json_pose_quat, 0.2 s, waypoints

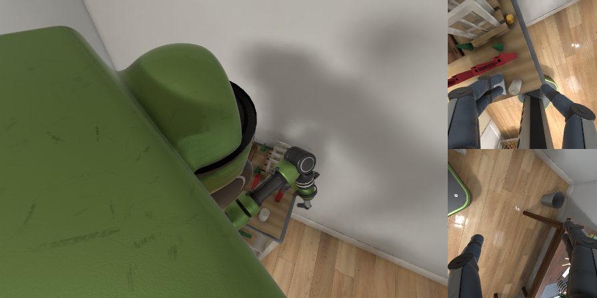R 339 -317 110, 40 -15 -90, 85 -31 43, 126, tips 0 -75 146, 12 74 147, -12 74 147. L 435 261 213, 2 13 -99, 24 -96 -12, 61, tips 0 39 146, 12 -39 147, -12 -39 147. Base. Head 68 55. Camera 59 67 998, 22 54 -81, 93 -38 0
{"right": {"position": [0.339, -0.317, 0.110], "rotation": [0.179, 0.800, 0.559, 0.126], "gripper": 0.126, "thumb": [0.000, -0.075, 0.146], "index": [0.012, 0.074, 0.147], "middle": [-0.012, 0.074, 0.147]}, "left": {"position": [0.435, 0.261, 0.213], "rotation": [0.061, -0.991, -0.121, -0.018], "gripper": 0.061, "thumb": [0.000, 0.039, 0.146], "index": [0.012, -0.039, 0.147], "middle": [-0.012, -0.039, 0.147]}, "base": [0.000, 0.000, 0.000], "head": [1.181, 0.952]}

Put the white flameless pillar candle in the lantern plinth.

{"left": {"position": [0.381, 0.270, 0.169], "rotation": [0.034, -0.993, -0.114, -0.008], "gripper": 0.053, "thumb": [0.000, 0.030, 0.145], "index": [0.012, -0.033, 0.146], "middle": [-0.012, -0.033, 0.146]}}
